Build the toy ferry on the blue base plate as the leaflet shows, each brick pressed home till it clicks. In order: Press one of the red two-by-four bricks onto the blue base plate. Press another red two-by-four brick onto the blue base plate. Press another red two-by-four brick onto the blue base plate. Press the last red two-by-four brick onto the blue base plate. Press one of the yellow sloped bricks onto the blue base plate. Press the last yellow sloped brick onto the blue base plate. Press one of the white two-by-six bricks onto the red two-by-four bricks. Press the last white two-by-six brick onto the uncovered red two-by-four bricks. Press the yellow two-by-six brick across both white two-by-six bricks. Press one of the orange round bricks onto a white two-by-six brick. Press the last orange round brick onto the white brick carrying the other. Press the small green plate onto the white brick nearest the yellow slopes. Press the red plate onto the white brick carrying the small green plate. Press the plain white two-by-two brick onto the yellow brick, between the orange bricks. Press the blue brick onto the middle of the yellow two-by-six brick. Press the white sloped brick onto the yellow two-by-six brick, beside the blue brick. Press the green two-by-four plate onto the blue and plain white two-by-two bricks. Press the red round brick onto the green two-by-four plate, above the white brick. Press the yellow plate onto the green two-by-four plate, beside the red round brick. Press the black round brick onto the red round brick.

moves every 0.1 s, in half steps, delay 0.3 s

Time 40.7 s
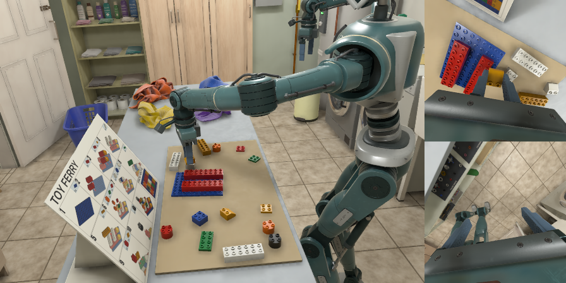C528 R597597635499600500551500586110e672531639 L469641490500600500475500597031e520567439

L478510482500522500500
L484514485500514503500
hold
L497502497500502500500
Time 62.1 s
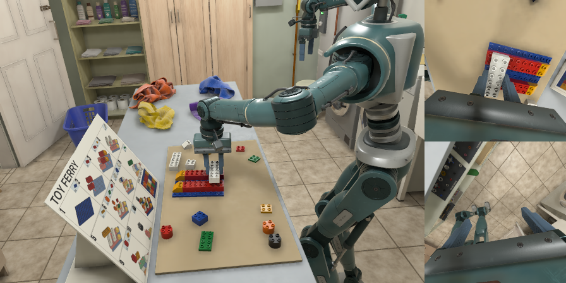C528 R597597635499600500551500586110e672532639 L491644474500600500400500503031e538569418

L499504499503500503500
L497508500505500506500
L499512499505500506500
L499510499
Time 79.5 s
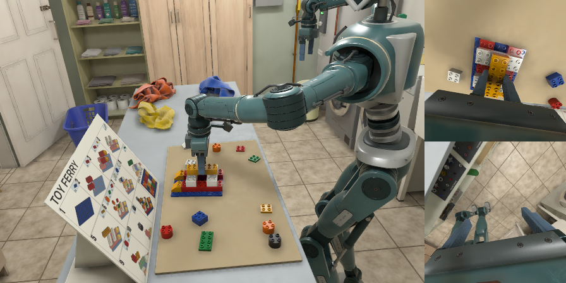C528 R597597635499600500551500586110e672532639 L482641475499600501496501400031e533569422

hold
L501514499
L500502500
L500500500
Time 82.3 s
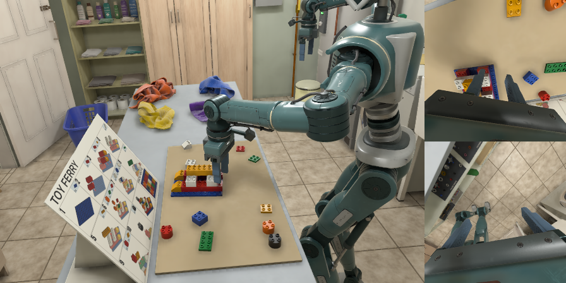C528 R597597635499600500551500586110e672532639 L497636457500600500460500408045e552569408

L546516443500536500500
L546516443500536500500
L544516442500536500500
L544516442500536500500e569500490
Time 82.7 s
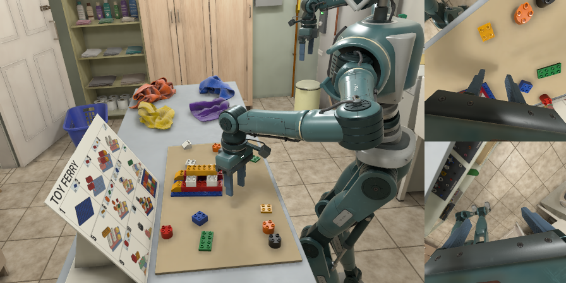C528 R597597635499600500551500586110e672532639 L508640443500600500435500424045e566571402

L546516443500536500500e568498493
L543516446500536500500e561498496
L541514450500534500500
L534512457500528500500
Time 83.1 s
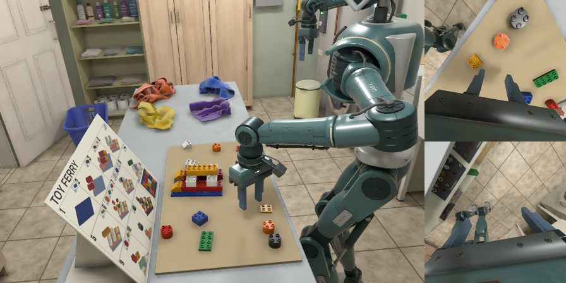C528 R597597635499600500551500586110e672532639 L518643431500600500418500443045e581571399

L525510467500520500500
L517506480500512500500
hold
L501500499
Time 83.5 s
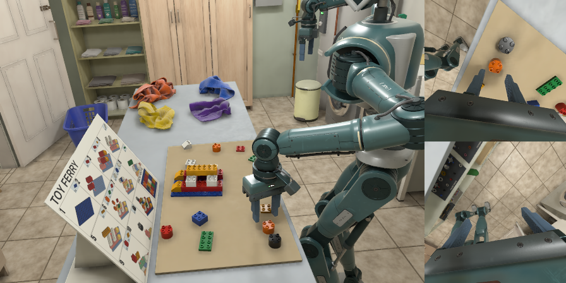C528 R597597635499600500551500586110e672532639 L526646421500600500407500463045e593570399

hold
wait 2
L499508499500502500500
L500516497
L500528497e494506500
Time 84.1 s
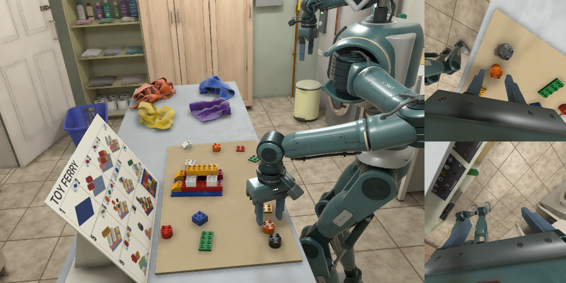C528 R597597635499600500551500586110e672532639 L527647420500600500406500467045e595569399

L500534500e492508500
L500528500e492506500
L499516499e494502500
L500506500e500504500
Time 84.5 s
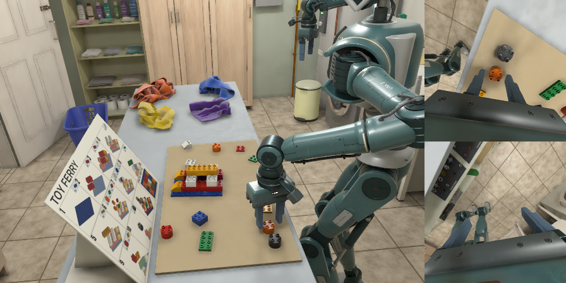C528 R597597635499600500551500586110e672532639 L527649419500600500405500468045e594569399

hold
hold
L500500500499500501475
hold
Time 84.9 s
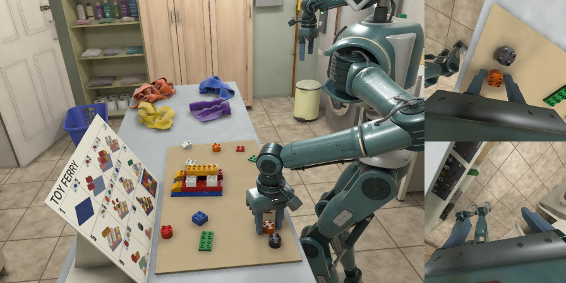C528 R597597635499600500551500586110e672532639 L527654419500600500405500468045e593571399

hold
hold
L500496500
L498480504
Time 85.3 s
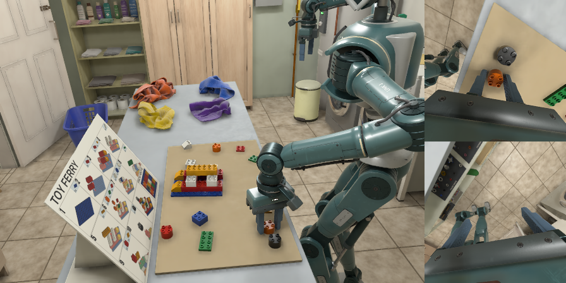C528 R597597635499600500551500586110e672532639 L527654419499600500405499468033e593571399

L495462512
L482454534500506497500
L468458558500510497500e458500498
L455464575500514500500e436508501
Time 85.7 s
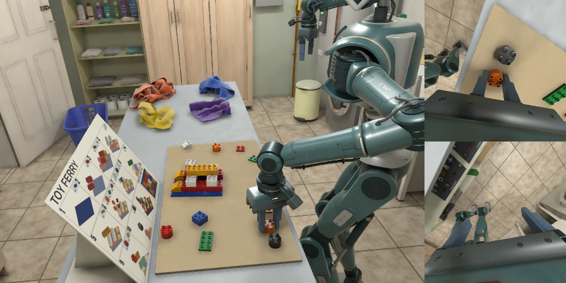C528 R597597635499600500551500586110e672532639 L527652420499600500405499468031e594570399

L453470585500514500500e423506504
L453474585500514500500e414500509
L451476586500514500500e411502515
L451476586500516500500
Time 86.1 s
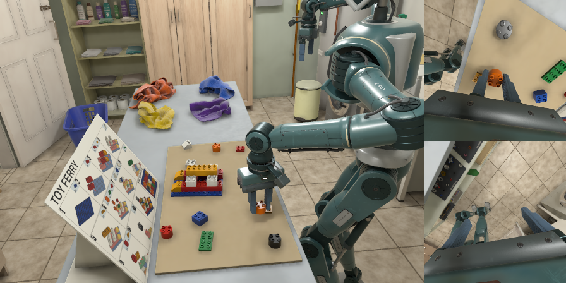C528 R597597635499600500551500586110e672532639 L522644428500600500404500472031e586570399

L452474588500516500500
L452476588501514501500
L451476586501514501500
L451476586500514500500
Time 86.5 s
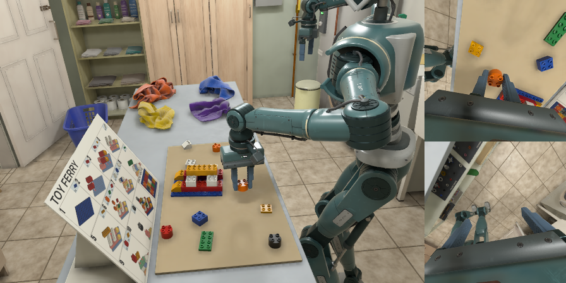C528 R597597635499600500551500586110e672532639 L510638448500600499401500484031e567570402

L453478585500514500500
L456486580500514500500
L461498570500512500500
L472514549501508501500
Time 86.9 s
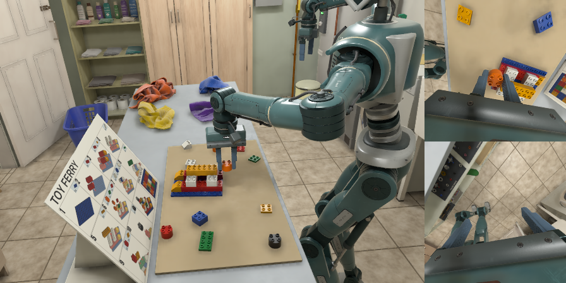C528 R597597635499600500551500586110e672532639 L500633467500600500400500495031e548569411

L483524529501504501500
L494518511
hold
hold
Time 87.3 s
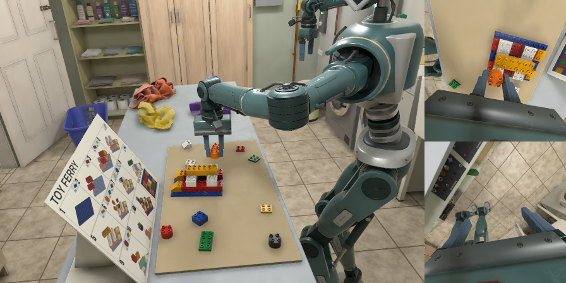C528 R597597635499600500551500586110e672532639 L492632480500600499400500503031e534568421

hold
L499506499499500501500
L497512500496498504500e494496502
L497522500496498504500e493498504
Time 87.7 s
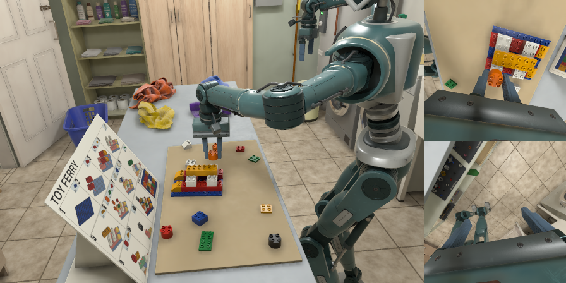C528 R597597635499600500551500586110e672532639 L491635483500600500400500504031e533568423

L499528501497500505500e496500504
L500530500
L500524500
L496514496
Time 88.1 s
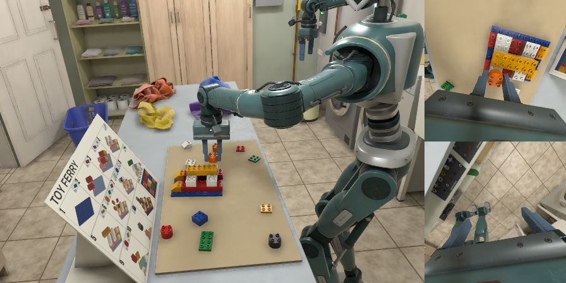C528 R597597635499600500551500586110e672532639 L490638483498600498400498503031e532568423

L493506493
L495504494503500497500
L497506497505500493500
L499518499
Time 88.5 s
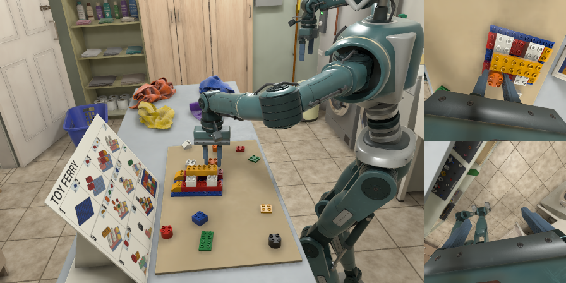C528 R597597635499600500551500586110e672532639 L490642482496600497400496503031e532568424

L499528499
L499528499500500500500
hold
L499514499
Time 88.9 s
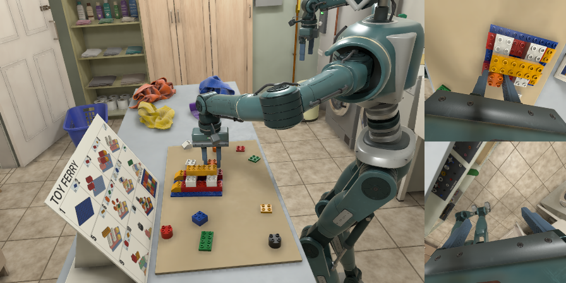C528 R598597635499600500551500586110e672532639 L490643482499600500400499503031e532569424

L499502499
L499500499
hold
hold
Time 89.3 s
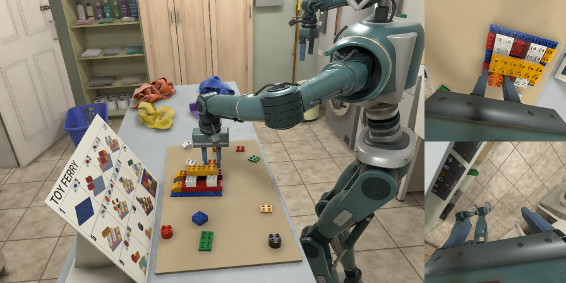C528 R598597635499600500551500586110e672532639 L490643482499600500400499503031e532569424

hold
L500500500500500500513
hold
hold
hold
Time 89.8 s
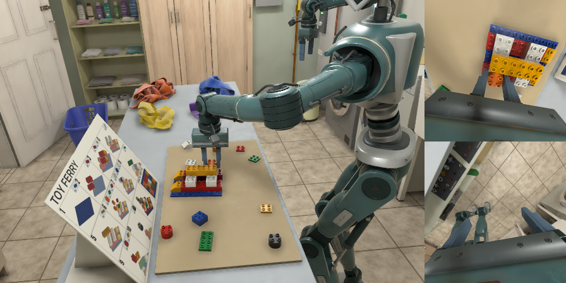C528 R597597635499600500551500586110e672532639 L489643482499600500400499503031e532569424

L501496501
L501476504
L502458511500502500500
L503462543500510500500
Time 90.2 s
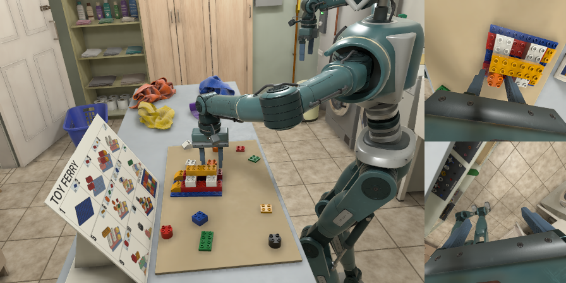C528 R597597635499600500551500586110e672532639 L489643482499600500400499503044e532569424

L506480575499518499500
L507504598499524499500e446494569
L508522605500526500500e446500578
L509530607500528500500e450504585
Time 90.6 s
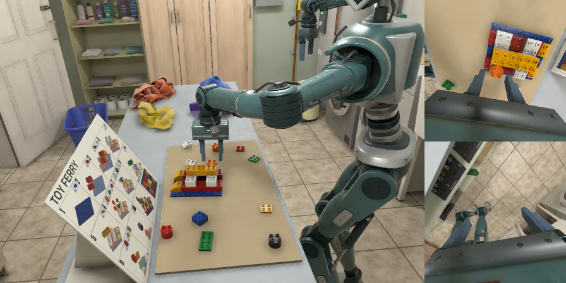C528 R597597635499600500551500586110e672532639 L490637486499600500400499506044e531568425

L508532605500528500500e457510590
L507528601500526500500e464510589
L508528590503524500500e473514581
L506522570503520500500e482510561
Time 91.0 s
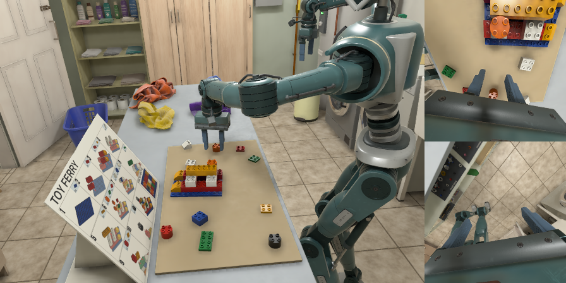C528 R597597635499600500551500586110e672532639 L491640507500600500403500525044e520568441

L504516550500514500500
L501506528
hold
hold
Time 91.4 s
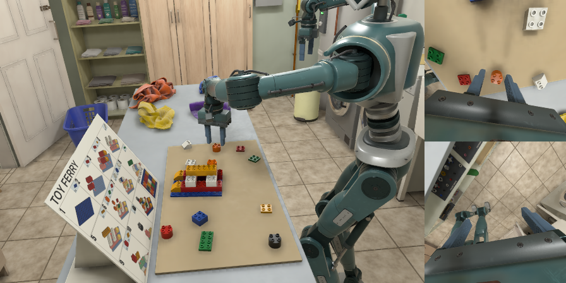C528 R597597635499600500551500586110e672532639 L492645525500600500408500540044e513570458

hold
hold
hold
L499502499
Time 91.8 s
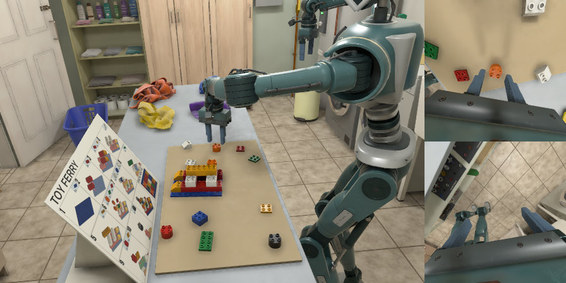C528 R597597635499600500551500586110e672532639 L492646530500600500410500544044e512571461

hold
hold
hold
L500510500500502500500
L499520499
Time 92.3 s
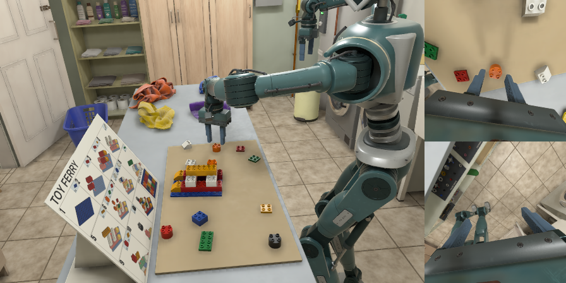C528 R597597635499600500551500586110e672532639 L492647530500600500410500544044e513571461

L499532499
L499534501
L501528501
L500516500
L500506500
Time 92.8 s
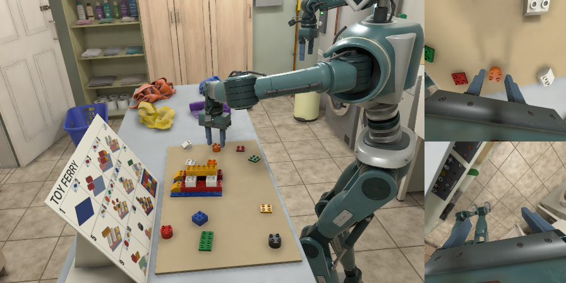C528 R597597635499600500551500586110e672532639 L492650529500600500410500544044e513572462

hold
L500500500501500501476
hold
L500500500
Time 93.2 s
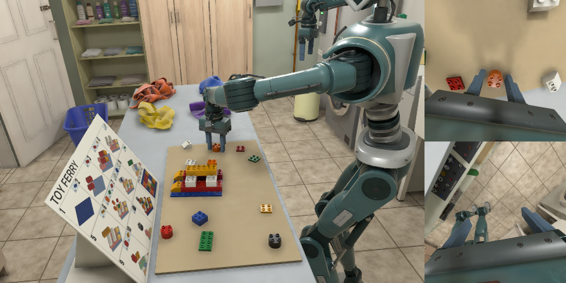C528 R597597635499600500551500586110e672532639 L492655529500600499410500544044e513574463

hold
L500496500
L500478494
L499458484500498500500
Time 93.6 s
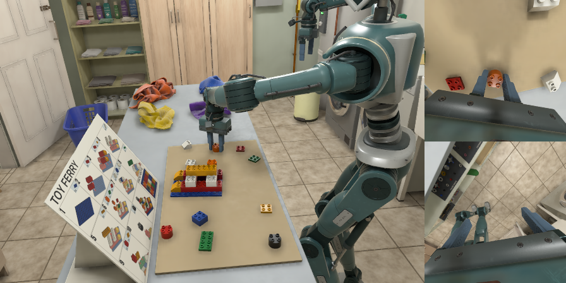C528 R597597635499600500551500586110e672532639 L492655529500600500410500544031e513574462

L497450457500492500500
L496450429499486499500
L494456409500482497500
L493462402500480500500
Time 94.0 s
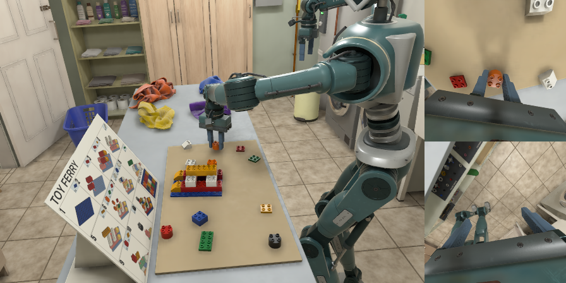C528 R597597635499600500551500586110e672532639 L492650528499600500410499544031e513572460

L493466399500480500500
L492466398500480500500
L492466398499480499500
L492466398499480499500
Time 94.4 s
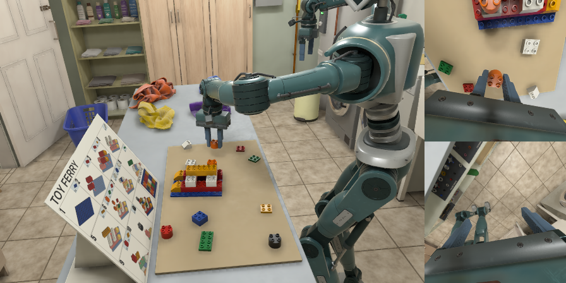C528 R597597635499600500551500586110e672532639 L491641511500600500406500533031e518569443

L493468399499480499500
L492470398500480500500
L493488405500482500500
L493506417500484500500
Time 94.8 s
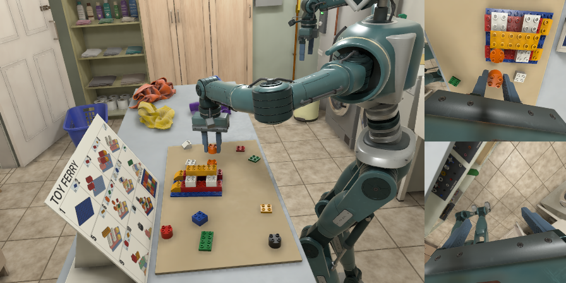C528 R597597635499600500551500586110e672532639 L490634489500600500402500519031e529567427

L496524445497490500500
L497534473
L498524491
L499510499
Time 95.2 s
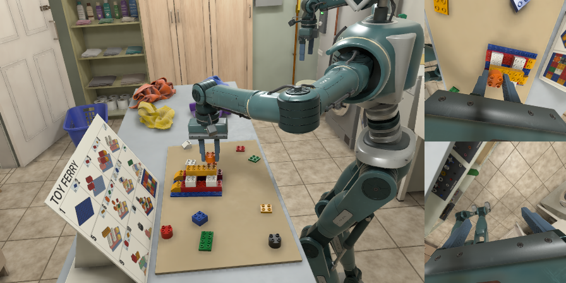C528 R597597635499600500551500586110e672532639 L489630469500600501400500505031e540568416

hold
hold
hold
hold
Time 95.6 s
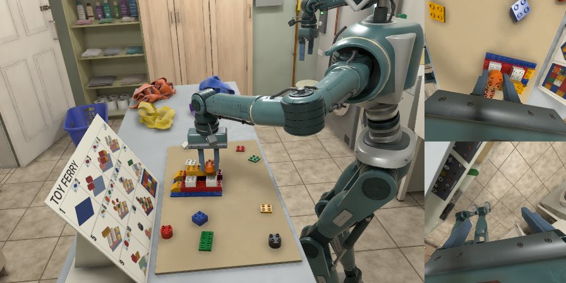C528 R597597635499600500551500586110e672532639 L489635465500600499400500504031e542568415

hold
L501498501
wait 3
L500520500503498497500
L499538499506498495500
L499540499
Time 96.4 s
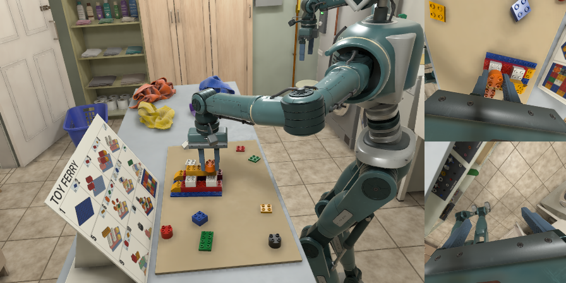C528 R597597635499600500551500586110e672532639 L489635466500600499400500504031e542568415

L500528500
L504514504500500500500
L508506506
L507504505497500503500
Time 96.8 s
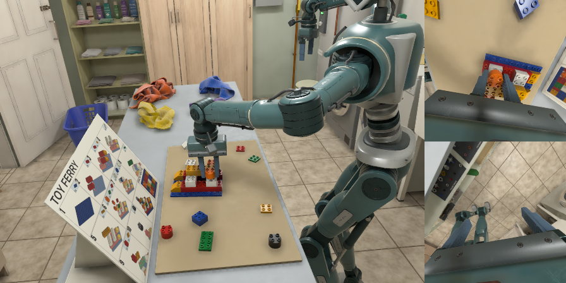C528 R597597635499600500551500586110e672532639 L489641465503600502400502503031e541569415

L503508503494500505500
L501518501496500504500
L500528500
L500528500
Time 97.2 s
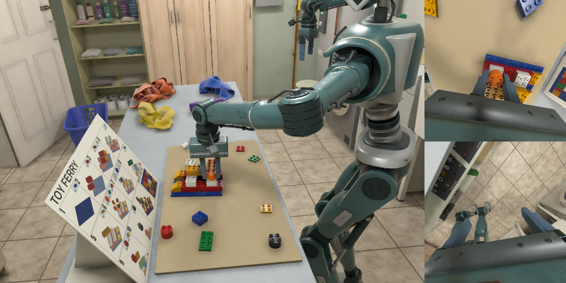C528 R597597635499600500551500586110e672532639 L489642466501600501400501503031e541569415

hold
L501514499
L501504499
L503500500
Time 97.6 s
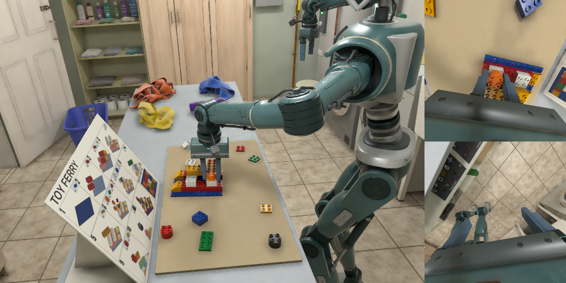C528 R598597635499600500551500586110e672532639 L489643466499600499400499503031e540569416

hold
hold
L500500500
L500500500500500500513
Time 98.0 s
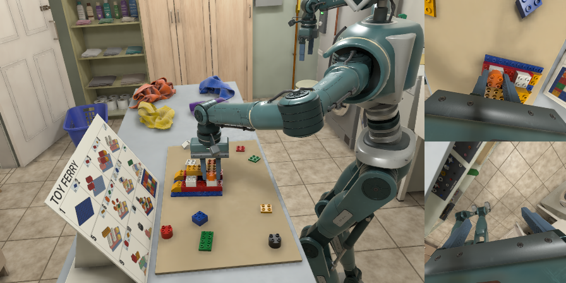C528 R597597635499600500551500586110e672533639 L489643466499600499400499503031e541569415

hold
hold
hold
L500496500
L500476500
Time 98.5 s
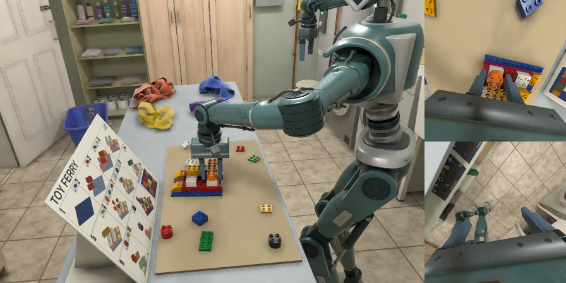C528 R597597635499600500551500586110e672532639 L489643466499600499400499503043e541569415

L504454504500502500500
L524448527500510500500
L545456551501520499500
L560482570501528499500
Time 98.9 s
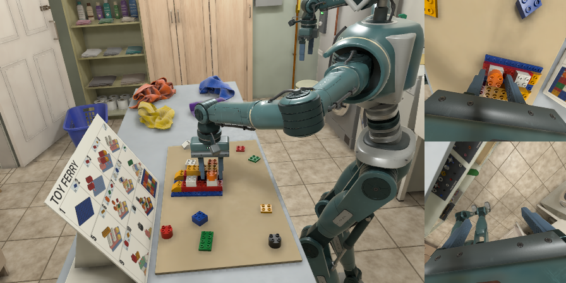C528 R597597635499600500551500586110e672532639 L489641466499600499400499503044e541569415

L569508580500534500500e473494521
Re497494500 L575524584499538499500e466494531
L573528582499538499500e457498536
L570528582501536499500e453504547
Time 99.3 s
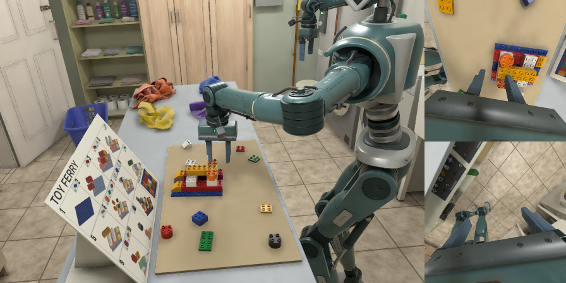C528 R597597635499600500551500586110e672532639 L497633475499600500401499515044e541568415

L570526582501536499500e450502552
L568528576501534499500
L561530569500532500500
L547530552500524500500
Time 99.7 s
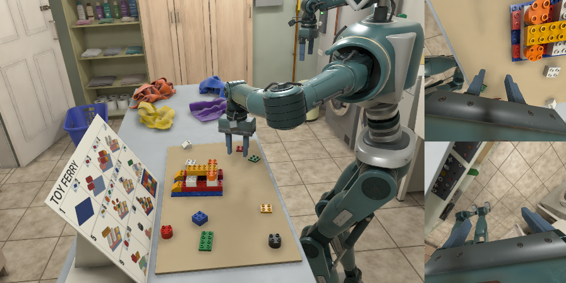C528 R597597635499600500551500586110e672532639 L512638493499600500409500542044e532568423

L531528534501514499500
L513518515501506499500
hold
L500500500
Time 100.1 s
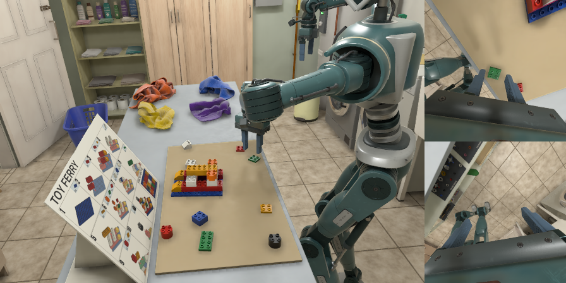C528 R597597635499600500551500586110e672532639 L525644508499600500421500561044e522570436

hold
L500504500
L497522500
L497540500500502500500
